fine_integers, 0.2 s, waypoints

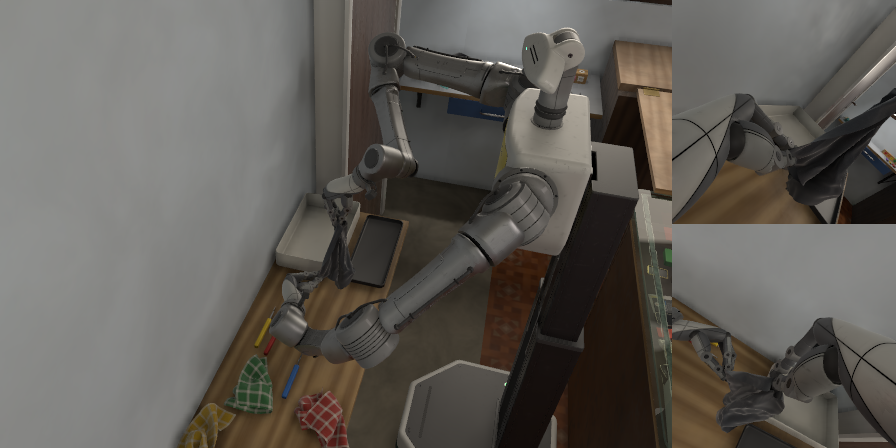R 519 37 307, 0 0 -100, 100 0 0, 0, tips 18 45 134, 26 55 136, 4 48 133, -11 50 131. L 556 107 135, -46 -83 -32, -87 49 0, 0, tips 17 -45 135, 27 -53 136, 8 -52 136, -11 -51 132. Base. Camera 178 1222 1371, 21 -72 -66, -96 -29 1
51874,3719,30705,-22173,-22228,22,0,1770,4526,13382,2646,5479,13596,403,4770,13321,-1119,5047,13112,55631,10683,13465,9899,-16907,7110,0,1749,-4471,13508,2746,-5336,13550,776,-5158,13580,-1124,-5119,13176,0,0,0

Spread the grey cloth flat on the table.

51877,3490,30620,-22054,-22106,-178,12,2095,7634,11792,1969,3425,12641,529,4142,12940,-1114,5118,13174,54409,14090,15893,11179,-17416,7188,0,2116,-7394,12253,2075,-3750,12886,562,-4409,13206,-1125,-5197,13169,1,-2,-5
